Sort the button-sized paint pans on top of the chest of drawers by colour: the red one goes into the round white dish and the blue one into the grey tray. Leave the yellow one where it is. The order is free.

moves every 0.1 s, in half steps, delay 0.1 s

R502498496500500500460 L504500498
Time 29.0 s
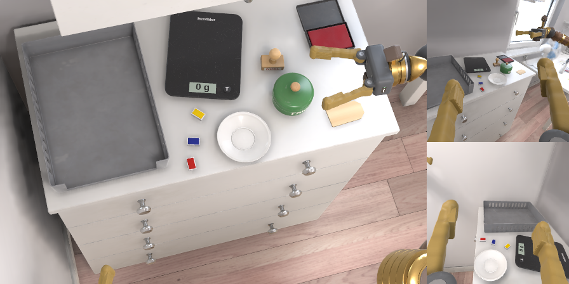C570 R564797385401508485487517598100e672807337 L488791291538507592585459468100e491733186

R488506498498498502460
R464520497496496504460 L504498498
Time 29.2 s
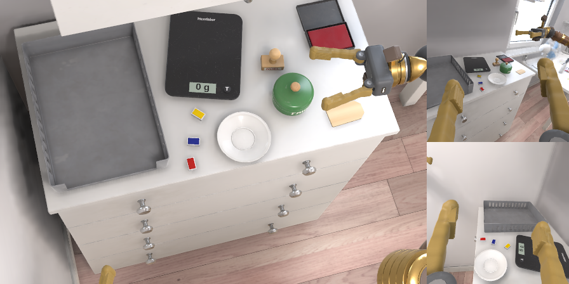C570 R563797385401507485486517598087e672807337 L488791291538507592585459468100e491733187

R434536494494494506460
R410548489492492506470
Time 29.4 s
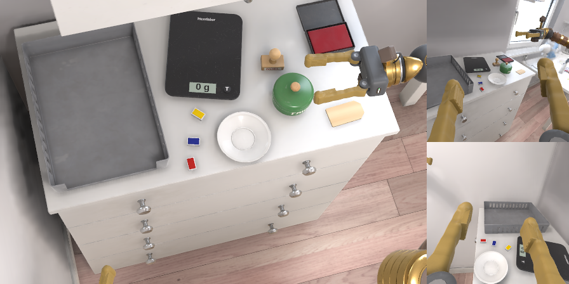C570 R559799385402506483484518597047e670807340 L488791291538507592585459468100e491733186

R395554484492492506500 L502498498
R389558476490494502500
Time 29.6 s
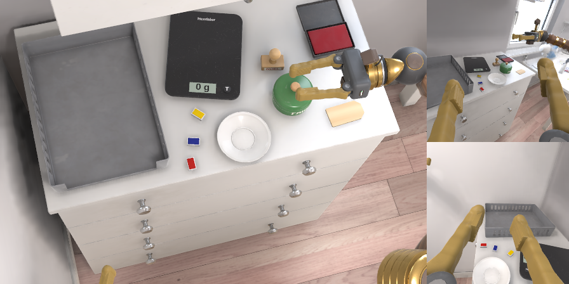C570 R550804384402503480482520596037e666807345 L488791291538507592585459468100e491733186

R389560470492496498500
R393562464492496492500
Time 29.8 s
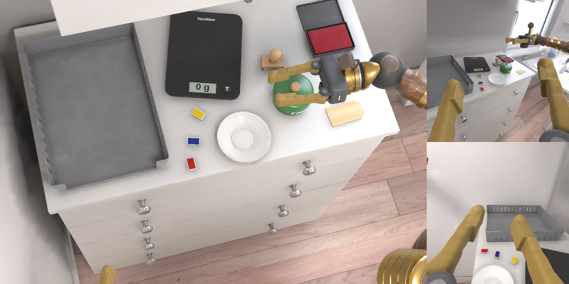C570 R540809382402502479480523595037e661805350 L488791291538507592585459468100e491733186

R399566459496498486500
R402570457497498482500
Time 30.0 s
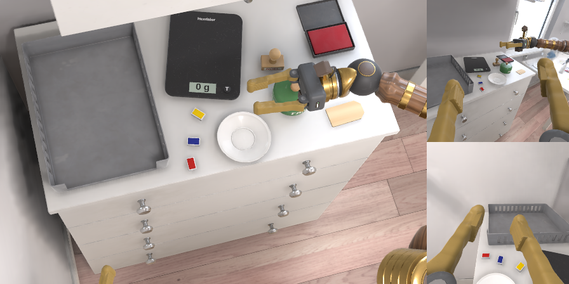C570 R531814380403505478479525595037e655803355 L488791291538507592585459468100e491733186

R409578459501502474500
R417588463507504468500
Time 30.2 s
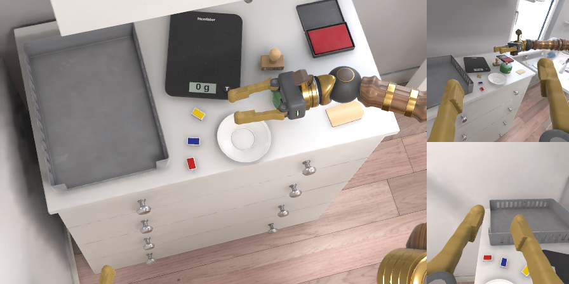C570 R523821376403510477481526594037e649799359 L488791291538507592585459468100e491733186

R433592470511506462500
R451590478517508459500
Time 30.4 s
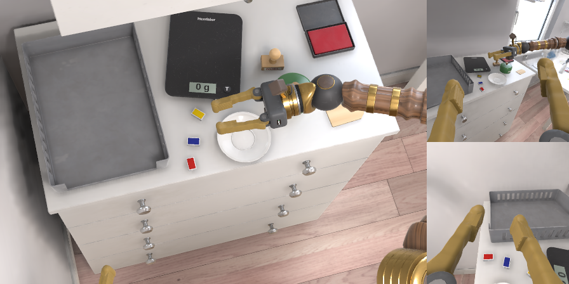C570 R516829374404521479485526595037e642796363 L488791291538507592585459468100e491733186

R468584489519508459500
R482578501523510459500
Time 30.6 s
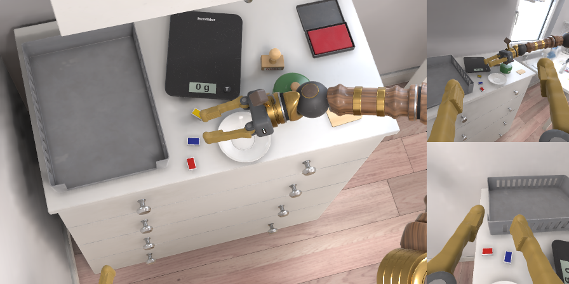C570 R512837373407532482489523597037e637792365 L488791291538507592585459468100e491733186

R492576512525510461500
R499576520527510461500
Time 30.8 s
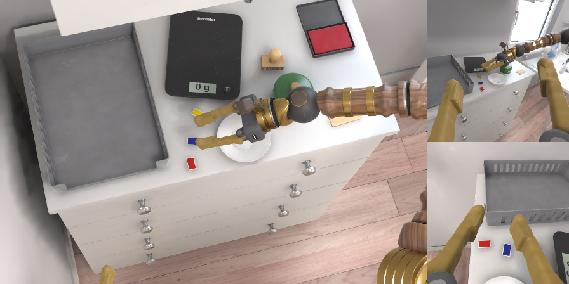C570 R510843373411543487494517598037e631787367 L488791291538507592585459468100e491733186

R503578522527510463500
R503580522525508467500
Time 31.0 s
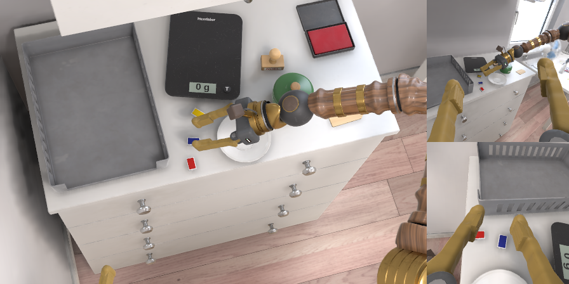C570 R510850375415553493498511599037e625782368 L488791291538507592585459468100e491733186

R503574518521506473500
R502564514515504479500
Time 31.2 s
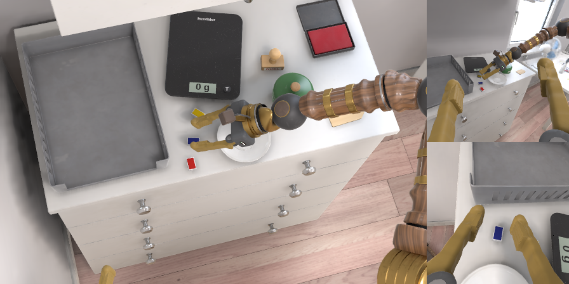C570 R510857377420560498500504600037e619779368 L488791291538507592585459468100e491733186

R502544508510502488500
hold
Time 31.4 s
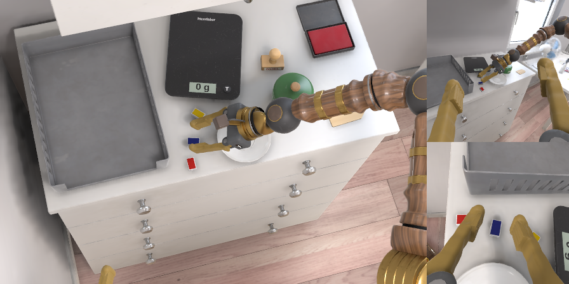C570 R509861378423564500501501600037e615778369 L488791291538507592585459468100e491733186

hold
hold
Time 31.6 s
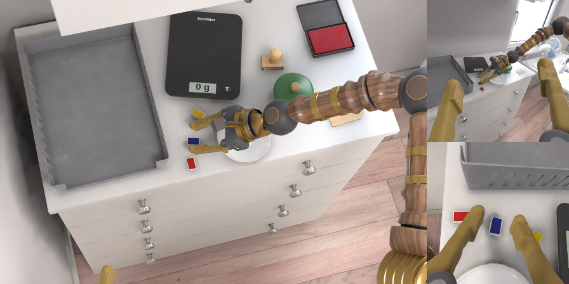C570 R509863378423564501501500600037e614779369 L488791291538507592585459468100e491733186

hold
hold
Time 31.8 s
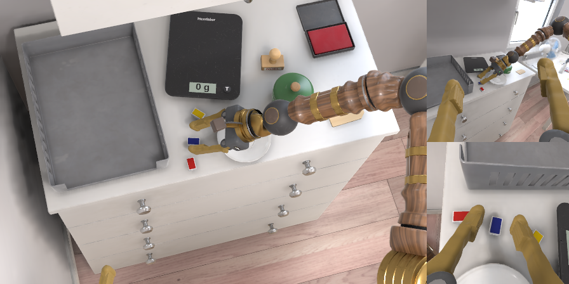C570 R509863378423564501501500600037e614779369 L488791291538507592585459468100e491733186

hold
R506494498
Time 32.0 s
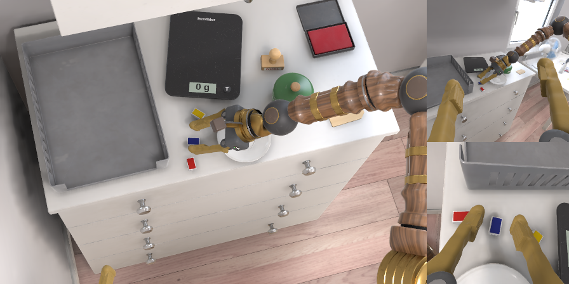C570 R509863378423564501501500600037e614779369 L488791291538507592585459468100e491733186

R508492498
hold
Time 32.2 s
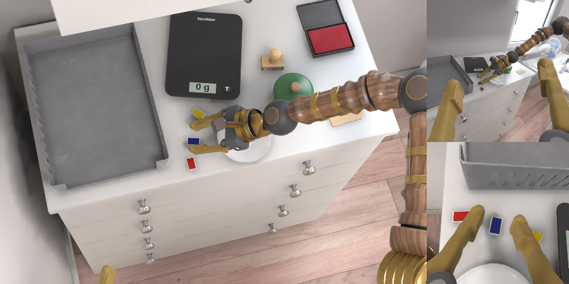C570 R509862378423564501501500600037e614778369 L488791291538507592585459468100e491733186

hold
hold
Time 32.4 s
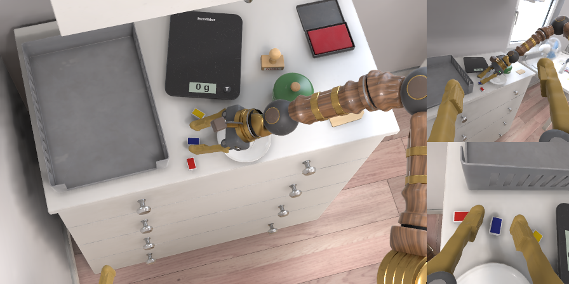C570 R509862378423564501501500600037e614778369 L488791291538507592585459468100e491733186

hold
R504500500
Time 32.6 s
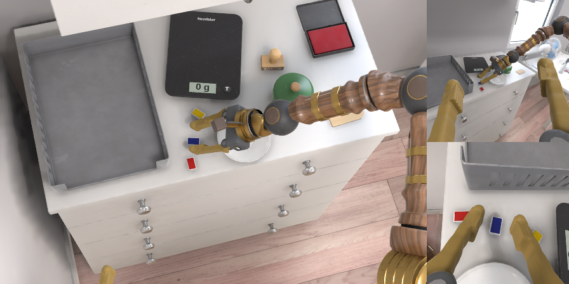C570 R510862378423564501501500600037e614778369 L488791291538507592585459468100e491733186

R500502502
R498506502
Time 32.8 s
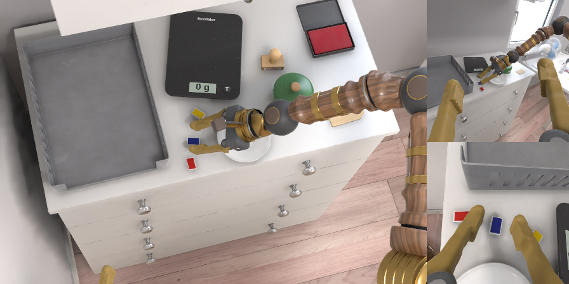C570 R509863378423564501501500600037e614779369 L488791291538507592585459468100e491733186

R498508502
R500510500502500498500
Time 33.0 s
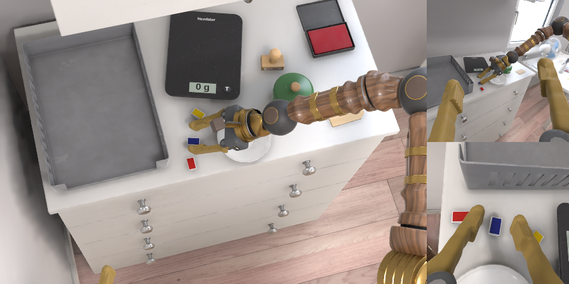C570 R509863378423564501501500600037e613779369 L488791291538507592585459468100e491733186

R502512500
R502510500
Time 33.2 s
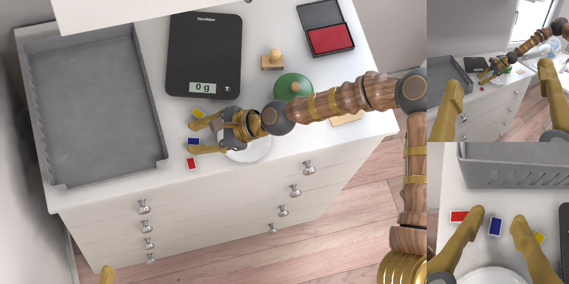C570 R508865378424565501501500600037e612780369 L488791291538507592585459468100e491733186

R502510500
R502510500
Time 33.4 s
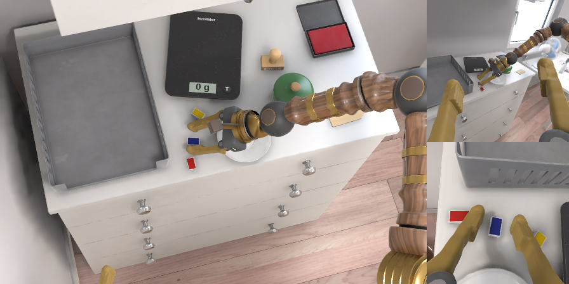C570 R508866378424565501501500600037e612781369 L488791291538507592585459468100e491733186

R502510500
R502510500
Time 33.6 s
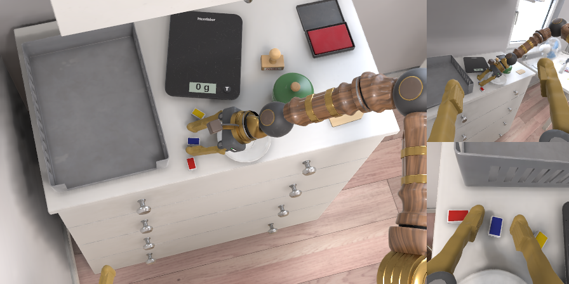C570 R508867378424565501501500600037e611782370 L488791291538507592585459468100e491733186

R502508500
R504508498
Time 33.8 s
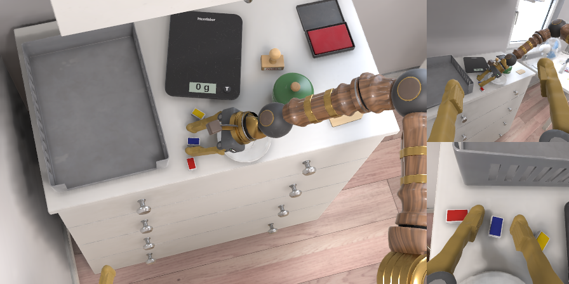C570 R508868379424565501501500600037e611783370 L488791291538507592585459468100e491733186

R504506498
R504496496500500500500 L504500498
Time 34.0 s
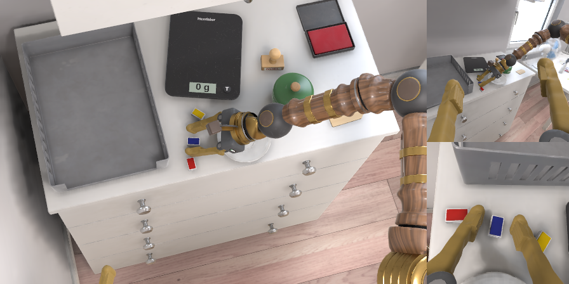C570 R508868378424565501501500600037e611783370 L488791291538507592585459468100e491733186

R504496498
hold
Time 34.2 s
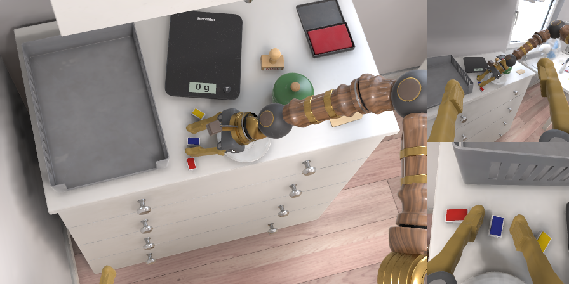C570 R508868378424565501501500600037e611783370 L488791291538507592585459468100e491733186

hold
hold
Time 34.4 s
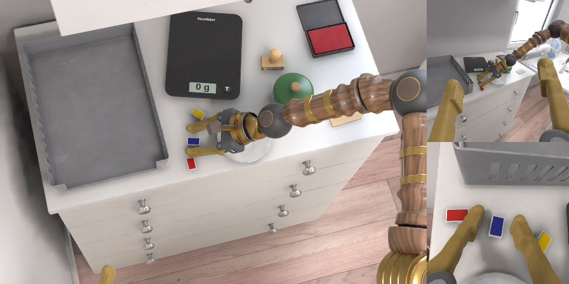C570 R508868378424565501501500600037e611783370 L488791291538507592585459468100e491733186

hold
R504496500500500500475
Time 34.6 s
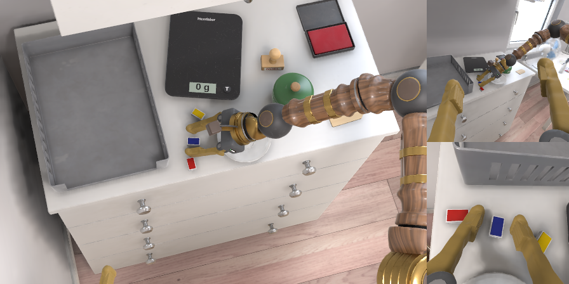C570 R507868378424565501501500600037e611783370 L488791291538507592585459468100e491733186

hold
hold
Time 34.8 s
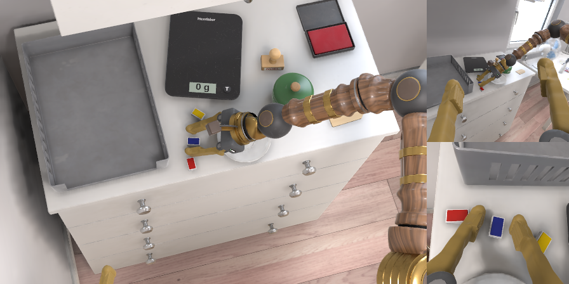C570 R507868378424565501501500600020e611783370 L488791291538507592585459468100e491733186

hold
hold
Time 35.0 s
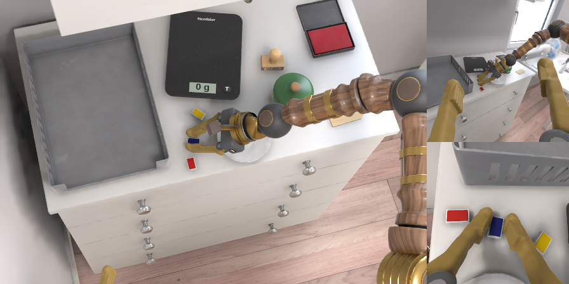C570 R507868378424565501501500600016e611783370 L488791291538507592585459468100e491733186

hold
R504470500502502500495
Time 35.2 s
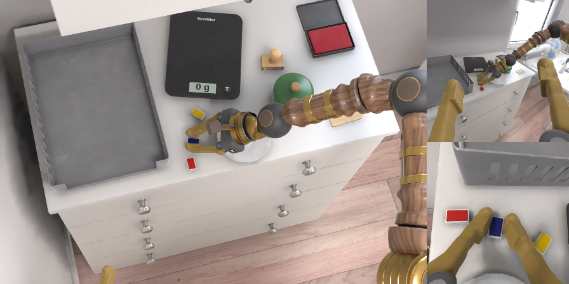C570 R507868378424565501501500600016e611783370 L488791291538507592585459468100e491733186

R496440500502506500500
R476406501502518500500
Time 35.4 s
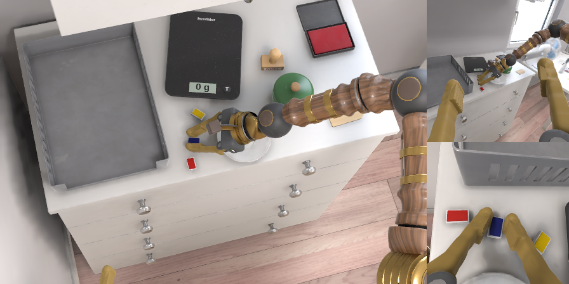C570 R507865379424564502502500600016e611780369 L488791291538507592585459468100e491733186

R454392504500528500500
R426404507500538500500
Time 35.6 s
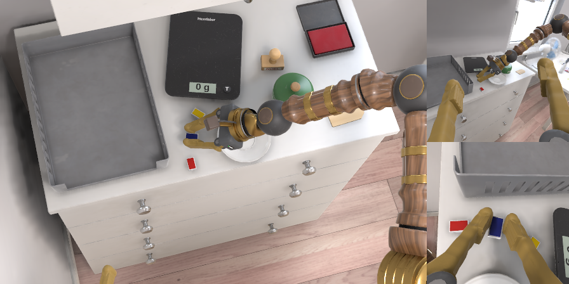C570 R504857379424564507509500600016e608772367 L488791291538507592585459468100e491733186

R404428509502544502500
R390462508502548502500
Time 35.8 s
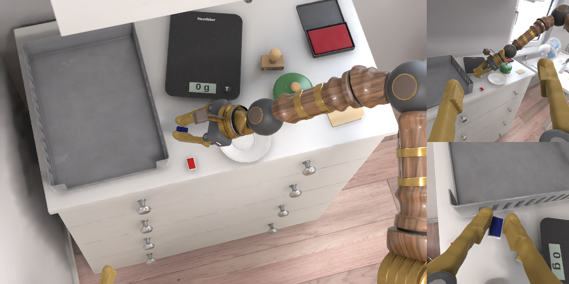C570 R497850380425565515520500598016e599764364 L488791291538507592585459468100e491733186

R384490508502548502500
R384518508502548502500e303516429
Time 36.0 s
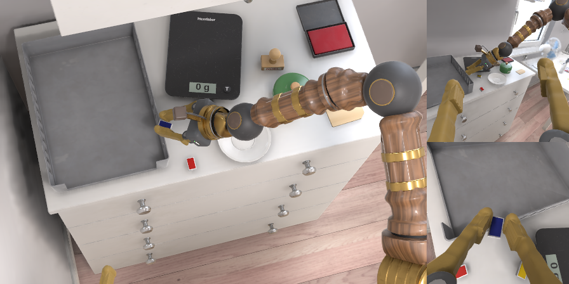C570 R487848381428564526534500594016e586761360 L488791291538507592585459468100e491733186

R386538510502548502500e301542417
R394556510502544502500e313566412
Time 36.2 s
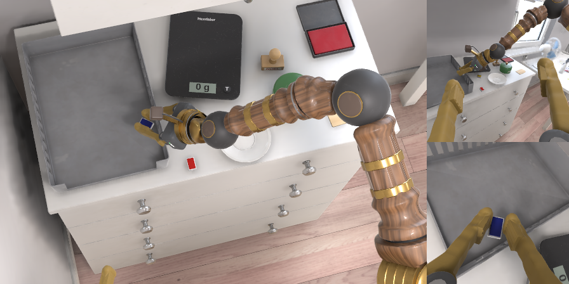C570 R477851382432564536546499589016e573761354 L488791291538507592585459468100e491733186

R410568511502538502500e333586414
R430570508502528502500e365596427
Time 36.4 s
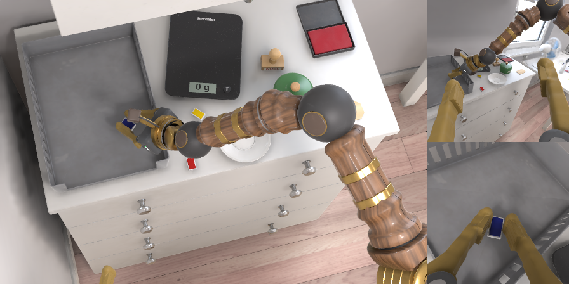C570 R468856383436564544556499583016e560765348 L488791291538507592585459468100e491733186

R452568508502520502500e398600443
R472556507
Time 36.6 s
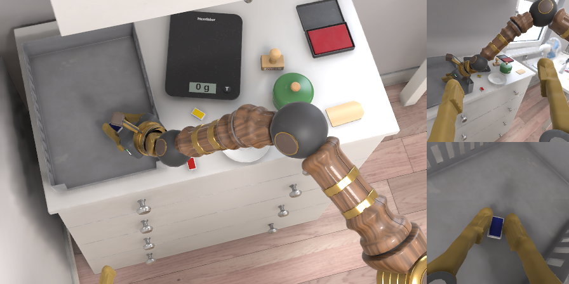C570 R463861384439563548561499579016e552771344 L488791291538507592585459468100e491733186

R490546506
R502528506
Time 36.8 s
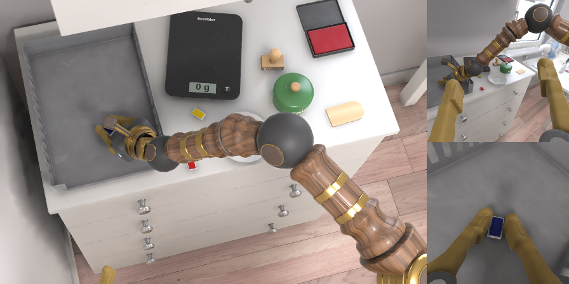C570 R460865384440563549563499578016e549775343 L488791291538507592585459468100e491733186

R510516504
hold
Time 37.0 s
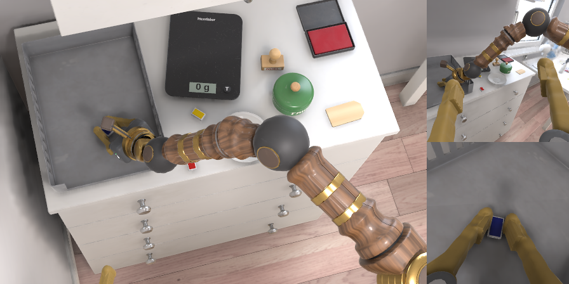C570 R460866385439562549563499578016e549777343 L488791291538507592585459468100e491733186

hold
hold
